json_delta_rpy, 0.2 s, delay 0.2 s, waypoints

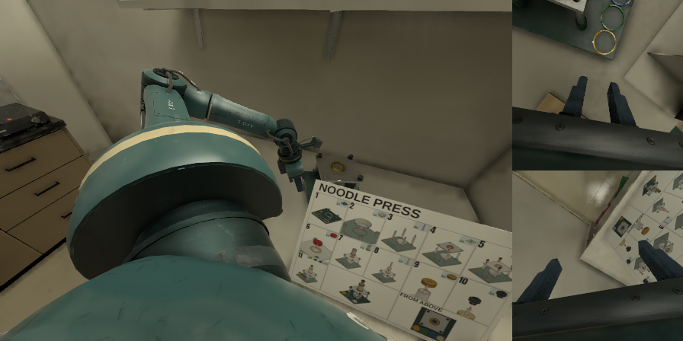R 407 -91 360, 0 0 -100, 0 100 0, 110. L 373 425 134, 31 -13 -94, -38 -93 1, 30. Base. Head 66 42. Camera 63 77 588, 30 69 -66, 92 -40 0

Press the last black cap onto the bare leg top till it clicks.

{"right": {"position": {"x": 0.0, "y": 0.0, "z": 0.4}}, "left": {"position": {"x": -89.9, "y": 22.5, "z": -23.4}, "rotation": {"roll": -0.2, "pitch": 0.7, "yaw": 3.5}}, "base": {"forward": -0.7, "left": -0.3, "turn_left": 0.0}, "head": {"pan": -0.2, "tilt": 0.0}}
